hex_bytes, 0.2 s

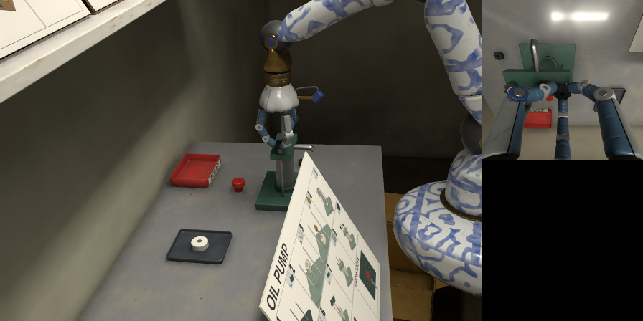R 54 544 1112, 0 100 0, -67 0 -75, 20, tips 0 -19 145, 16 9 145, -15 10 145. Base. Camera 721, -4 47 88, 100 8 0

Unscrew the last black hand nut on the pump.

8037FD8007F87F878AF1D80073485890D88188E6F389C89A800800800
